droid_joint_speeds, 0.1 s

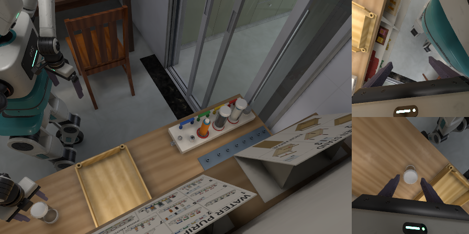R joints 44 135 -66 121 -68 65 23, 178 -551 180, 0 0 -100, 58 81 0, 74. L joints 145 -2 -112 118 -41 53 -31, 241 -40 228, 0 0 -100, -84 54 -1, 128. Torso joints 381. Base. Camera 588 -777 1164, 12 52 -85, 99 -9 9

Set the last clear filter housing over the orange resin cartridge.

[-0.07, -0.15, -0.22, 0.01, -0.19, -0.27, 0.09, 0.42, 0.00, 0.01, 0.00, 0.01, 0.00, -0.01, 0.00, 0.00, 0.000, 0.000, 0.000, 0.00]
